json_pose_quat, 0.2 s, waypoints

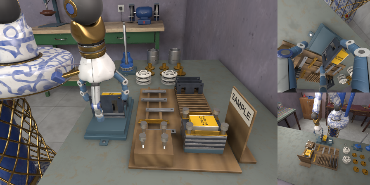R 399 -157 98, -1 17 -99, -8 98 17, 101, tips 0 -56 148, 53 26 147, -54 26 147. Base. Camera 541 -579 355, -9 88 -47, 100 8 -3
{"arm": {"position": [0.399, -0.157, 0.098], "rotation": [0.002, 0.039, -0.995, -0.087], "gripper": 0.101, "thumb": [0.000, -0.056, 0.148], "index": [0.053, 0.026, 0.147], "middle": [-0.054, 0.026, 0.147]}, "base": [0.000, 0.000, 0.000]}

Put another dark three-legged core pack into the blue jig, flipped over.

{"arm": {"position": [0.400, -0.153, 0.099], "rotation": [0.003, 0.033, -0.995, -0.089], "gripper": 0.086, "index": [0.041, 0.024, 0.147], "middle": [-0.042, 0.025, 0.148]}}
